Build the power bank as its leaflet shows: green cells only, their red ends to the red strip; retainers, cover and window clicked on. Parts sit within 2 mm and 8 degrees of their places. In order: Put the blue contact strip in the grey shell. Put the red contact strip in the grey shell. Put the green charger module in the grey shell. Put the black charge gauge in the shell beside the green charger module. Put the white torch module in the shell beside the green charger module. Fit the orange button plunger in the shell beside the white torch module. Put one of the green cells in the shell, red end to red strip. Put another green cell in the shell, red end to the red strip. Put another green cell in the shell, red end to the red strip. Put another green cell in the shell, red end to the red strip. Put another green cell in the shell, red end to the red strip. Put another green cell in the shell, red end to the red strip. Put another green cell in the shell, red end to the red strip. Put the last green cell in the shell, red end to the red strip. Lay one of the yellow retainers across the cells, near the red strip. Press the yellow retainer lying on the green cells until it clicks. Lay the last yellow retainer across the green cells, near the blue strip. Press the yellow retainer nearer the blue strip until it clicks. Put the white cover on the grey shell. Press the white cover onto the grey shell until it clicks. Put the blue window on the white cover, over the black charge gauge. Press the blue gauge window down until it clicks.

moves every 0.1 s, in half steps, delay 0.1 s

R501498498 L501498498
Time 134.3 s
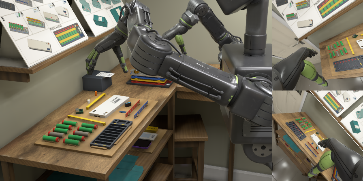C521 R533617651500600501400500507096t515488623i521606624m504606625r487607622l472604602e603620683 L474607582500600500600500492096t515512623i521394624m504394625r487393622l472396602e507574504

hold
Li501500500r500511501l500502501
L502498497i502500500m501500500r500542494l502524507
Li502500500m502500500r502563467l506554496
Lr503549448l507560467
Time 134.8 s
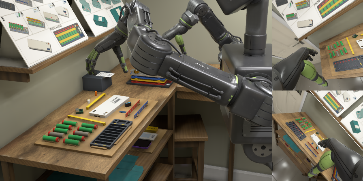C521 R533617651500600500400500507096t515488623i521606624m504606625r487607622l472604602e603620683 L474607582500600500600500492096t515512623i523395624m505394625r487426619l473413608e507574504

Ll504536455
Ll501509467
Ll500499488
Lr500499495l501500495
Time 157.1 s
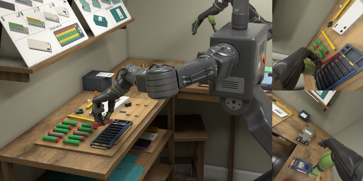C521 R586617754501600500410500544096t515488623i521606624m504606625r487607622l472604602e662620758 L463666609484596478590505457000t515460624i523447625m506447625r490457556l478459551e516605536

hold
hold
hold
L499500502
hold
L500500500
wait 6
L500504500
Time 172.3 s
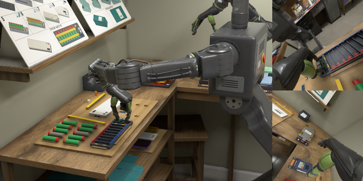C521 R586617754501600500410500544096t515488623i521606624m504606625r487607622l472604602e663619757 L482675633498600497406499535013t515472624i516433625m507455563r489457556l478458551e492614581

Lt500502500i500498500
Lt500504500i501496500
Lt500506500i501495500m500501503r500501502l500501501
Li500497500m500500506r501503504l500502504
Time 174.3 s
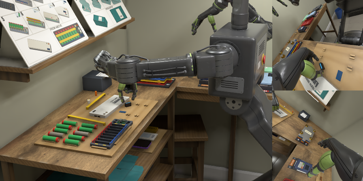C521 R586617755501600500410500544096t515488623i521606624m504606625r487607622l472604602e662620758 L488672679499600500414499449022t515479625i516427626m507456574r490460566l478461560e491615601

L500500497501500498500
hold
L501498498
hold
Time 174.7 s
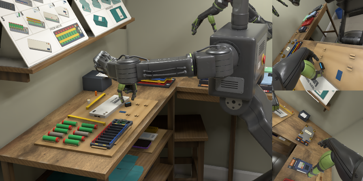C521 R586617755501600500410500544096t515488623i521606624m504606625r487607622l472604602e662620758 L487672679500600500414500449022t515479625i516427626m507456574r490460566l478461560e491615601

hold
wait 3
L502506497
L502516497
L502520497
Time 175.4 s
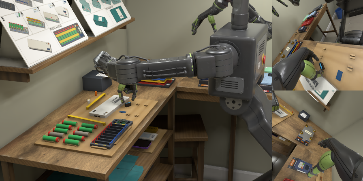C521 R586617755501600500410500544096t515488623i521606624m504606625r487607622l472604602e662620758 L488673679500600500414500449022t515479625i516427626m507456574r490460566l478461560e491616601

L500516497t500494500i500506500
L500510497
Lt500494500i500506500
Lt500495500i500506500
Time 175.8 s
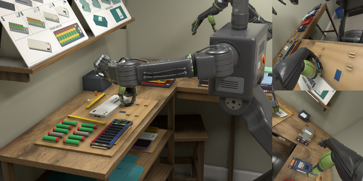C521 R586617755501600500410500544096t515488623i521606624m504606625r487607622l472604602e662620758 L488677679500600500414500449015t515474625i516432626m507456574r490460566l478461560e492618601

Lt500498499i500504499
Lt500493498i500507498m500500498r500500499l501500499
Lt501489497i501511497m500500497r500500497l501500497
Li501510497m500500497
L502494494502498501500t501488497i502511497m500500497r500500497l501500497
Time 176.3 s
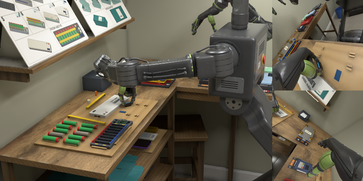C521 R586617755501600500410500544096t515488623i521606624m504606625r487607622l472604602e662620758 L488676679500600500414500449013t515473624i515435626m507456572r490460564l479461558e492618601

L503478477504492501500m500500497r500500497
L502464454507484500500t501489497m500500497l501500498
L502468418515472504500m500500497r500500497l500500498e504482375
L503480387518460506500e526488327
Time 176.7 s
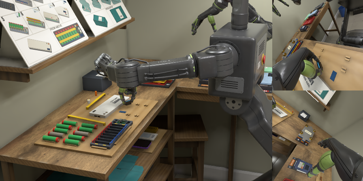C521 R586617755501600500410501544096t515488623i521606624m504606625r487607622l472604602e662620758 L488672673499600504419501442012t515473624i516435626m507456569r490460560l479461555e491616593

L506490366521454508500m500500497r500499497l500500498e551494313
L507496365523452510500e576494320
L509502369520452510500m500500497l500499498e597492335
L509506379517456510500e606488360
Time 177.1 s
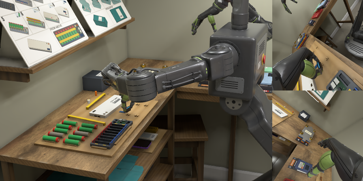C521 R585617754501600500410500544096t515488623i521606624m504606625r487607622l472604602e662620758 L488670646488598518443508418012t515473624i516435625m507456565r490459557l479460553e501614554

L504504408513466510500m500499498r499499499l500499499
L503504440508478506500
L501502473503490502500
L499502492r500498499l500499499
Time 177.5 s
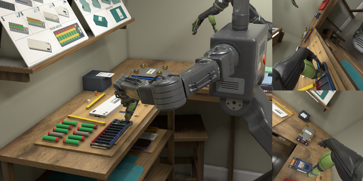C521 R586617754500600500410500544096t515488623i521606624m504606625r487607622l472604602e662620758 L489671628477595522462512408013t515473624i516435625m507455563r490459556l478459551e520612532

hold
hold
hold
hold
hold
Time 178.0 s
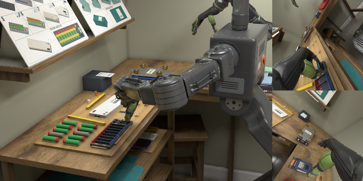C521 R586617754501600500410500544096t515488623i521606624m504606625r487607622l472604602e662620758 L489671628477595522462512408013t515473624i516435625m507455563r490457556l478458551e522612531

L499500502
hold
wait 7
L498504499
L498508499502500501500
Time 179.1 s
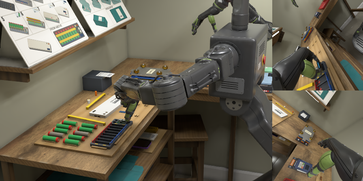C521 R586617754501600500410500544096t515488623i521606624m504606625r487607622l472604602e662620758 L489671628477595522462512408013t515473624i516435625m507455563r490457556l478458551e521612531

L498510499
L497510498503500500500
L501506496503500500500
L503502492500500500500
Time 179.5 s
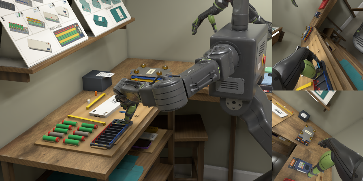C521 R586617754501600500410500544096t515488623i521606624m504606625r487607622l472604602e662620758 L488674628477594524462514409013t515473624i516435625m507455563r490457556l478458551e521612531

L501500496494500495500
L496500502487500488500
L495500504485500484500
L495500504485500484500
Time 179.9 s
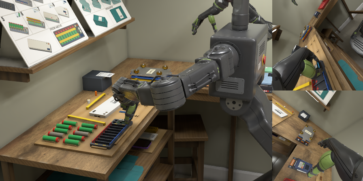C521 R586617754500600500410500544096t515488623i521606624m504606625r487607622l472604602e662620758 L488674627482597518462510408013t514472624i515434626m507455563r490457556l478458551e520612532

L495500504485500484500
L495502504486500485500
L494502505485500486500
L495502504485500486500
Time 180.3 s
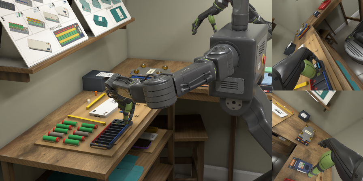C521 R586617754501600500410500544096t515488623i521606624m504606625r487607622l472604602e662620758 L488675628494600508463505407013t515472624i515434626m507455563r490457556l478458551e514613537

L496500502492500491500
L499500502
hold
L500500500500500500500
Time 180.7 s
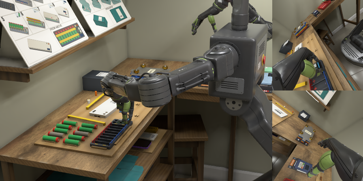C521 R586617754501600500410500544096t515488623i521606624m504606625r487607622l472604602e662620758 L487675628499600502464502407013t515472624i515434626m507455563r490457556l478458551e511613541

hold
hold
Lt500495499i500506499
Lt499500500i500500501
Lt500502500i500498500
